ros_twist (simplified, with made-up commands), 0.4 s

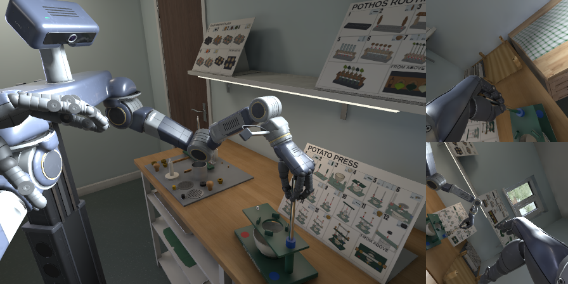R 321 -360 539, 67 23 -71, 36 73 58, 96, tips 15 -12 123, 21 106 124, 4 106 125, -13 107 122, -28 104 102. L 642 -10 282, -1 1 -100, -75 67 1, 1, tips 20 -40 125, 24 -54 125, 5 -58 125, -10 -42 57, -22 -40 52. Base. Camera 568 -629 675, -19 91 -37, 98 18 -6

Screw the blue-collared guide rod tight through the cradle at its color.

right_twist: {linear: {x: -0.001, y: -0.001, z: 0.000}, angular: {x: 0.00, y: 0.00, z: 0.00}}
right_gripper: {position: 0.096}
right_thumb: {thumb_x: 0.000, thumb_y: 0.000, thumb_z: 0.000}
right_index: {index_x: 0.000, index_y: 0.000, index_z: 0.000}
right_middle: {middle_x: 0.000, middle_y: 0.000, middle_z: 0.000}
right_ring: {ring_x: 0.000, ring_y: 0.000, ring_z: 0.000}
right_little: {little_x: 0.000, little_y: 0.000, little_z: 0.000}
left_twist: {linear: {x: 0.001, y: -0.005, z: 0.000}, angular: {x: 0.00, y: 0.00, z: 2.21}}
left_gripper: {position: 0.000}
left_thumb: {thumb_x: -0.012, thumb_y: -0.015, thumb_z: -0.006}
left_index: {index_x: -0.002, index_y: 0.010, index_z: -0.003}
left_middle: {middle_x: 0.001, middle_y: 0.004, middle_z: -0.002}
left_ring: {ring_x: -0.003, ring_y: 0.000, ring_z: 0.018}
left_little: {little_x: 0.000, little_y: 0.001, little_z: 0.014}
cmd_vel: {linear: {x: 0.000, y: 0.000}, angular: {z: 0.000}}
